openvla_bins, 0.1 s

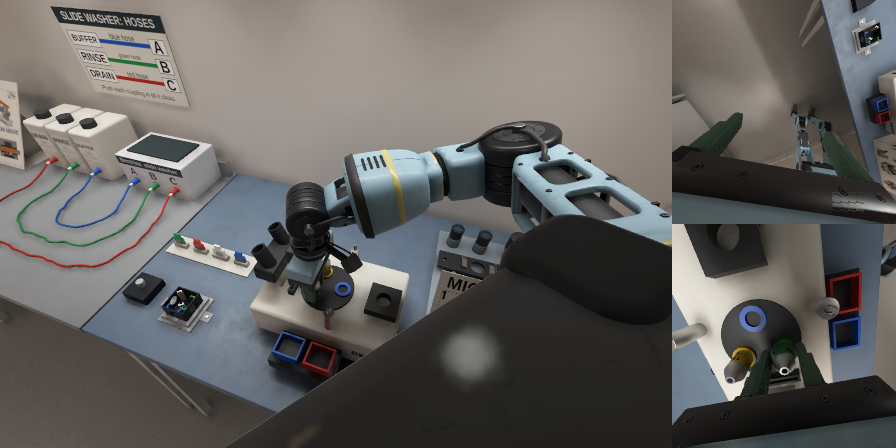R -44 130 631, 0 72 70, -32 66 -68, 34. L -445 169 182, 0 72 70, 85 -37 38, 110. Base. Head -32 44. Camera 653, 0 -72 -69

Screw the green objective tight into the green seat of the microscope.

128 128 128 128 154 153 40 128 128 128 128 128 128 255 128 128 128 128 128
